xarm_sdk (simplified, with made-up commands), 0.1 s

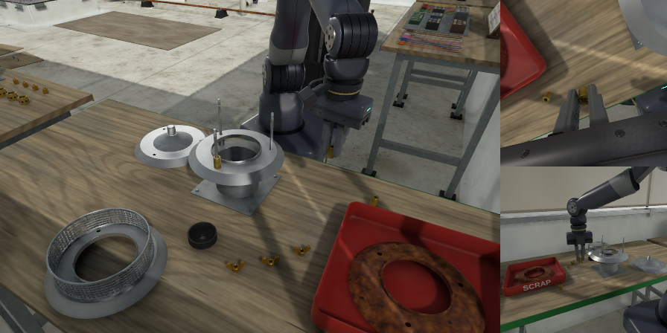R 337 298 130, 0 0 -100, -4 -100 0, 14. Base. Camera 891 510 507, -64 -49 -60, -61 79 0
arm.set_servo_cartesian([336.8, 298.2, 130.2, -179.8, 0.3, -2.4])
arm.set_gripper_position(109)
base.move(0.0, 0.0, 0.0)

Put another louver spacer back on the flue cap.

arm.set_servo_cartesian([351.6, 256.3, 172.8, -180.2, 0.3, -2.4])
arm.set_gripper_position(79)
base.move(0.0, -0.2, 0.0)
